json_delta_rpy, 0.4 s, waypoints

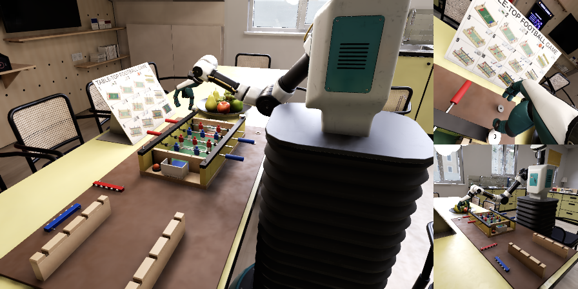R 600 -368 871, 5 -1 -100, 98 -17 5, 51, tips 20 16 125, 24 82 126, 7 82 125, -10 40 66, -22 39 60. Base. Camera 77 759 1286, 28 -85 -45, -95 -31 0

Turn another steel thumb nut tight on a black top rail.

{"arm": {"position": {"x": -20.6, "y": -8.2, "z": -0.7}, "rotation": {"roll": -0.1, "pitch": 0.0, "yaw": 0.1}, "grip": 0.58, "thumb": {"thumb_x": -7.7, "thumb_y": -5.4, "thumb_z": -0.9}, "ring": {"ring_x": -0.1, "ring_y": 0.1, "ring_z": -0.4}, "little": {"little_x": 0.3, "little_y": 0.0, "little_z": 0.1}}, "base": {"forward": -0.1, "left": 0.1, "turn_left": 0.0}}
